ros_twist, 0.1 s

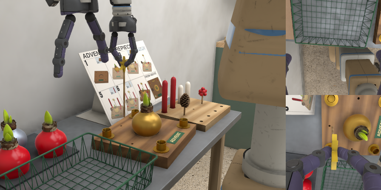R 488 -176 261, -1 0 -100, -100 0 1, 2, tips 0 -8 145, 0 10 146. L 372 173 337, 0 0 -100, 0 -100 0, 126, tips 0 75 146, 0 -74 147. Base. Camera -11 650 464, 44 -84 -31, -89 -46 0

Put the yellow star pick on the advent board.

right_twist: {linear: {x: 0.020, y: 0.055, z: -0.012}, angular: {x: 0.00, y: 0.00, z: 0.00}}
right_gripper: {position: 0.000}
right_thumb: {thumb_x: 0.000, thumb_y: 0.000, thumb_z: 0.000}
right_index: {index_x: 0.000, index_y: 0.000, index_z: 0.000}
left_twist: {linear: {x: 0.000, y: 0.000, z: 0.000}, angular: {x: 0.00, y: 0.00, z: 0.00}}
left_gripper: {position: 0.126}
left_thumb: {thumb_x: 0.000, thumb_y: 0.000, thumb_z: 0.000}
left_index: {index_x: 0.000, index_y: 0.000, index_z: 0.000}
cmd_vel: {linear: {x: 0.000, y: 0.000}, angular: {z: 0.00}}
